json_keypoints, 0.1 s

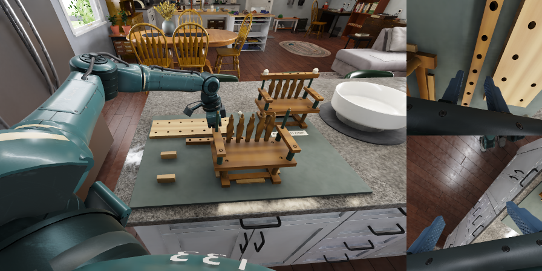R 337 -333 407, 0 0 -100, 0 100 0, 110. L 548 313 62, 11 -14 -98, 78 63 0, 37. Base. Head 36 41. Camera 97 49 500, 61 44 -65, 59 -81 0
{"right": {"points": [336.9, -333.0, 527.2, 336.9, -397.8, 407.1, 337.0, -267.8, 407.3]}, "left": {"points": [534.5, 329.0, 180.4, 570.3, 330.6, 62.4, 525.6, 294.6, 62.3]}, "base": [0.0, 0.0, 0.000], "head": [0.626, 0.714]}

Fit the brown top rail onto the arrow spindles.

{"right": {"points": [337.2, -333.0, 527.0, 337.2, -397.8, 406.9, 337.2, -267.8, 407.2]}, "left": {"points": [535.3, 328.7, 160.2, 571.1, 330.4, 42.2, 526.4, 294.4, 42.0]}, "base": [0.1, 0.0, 0.000]}
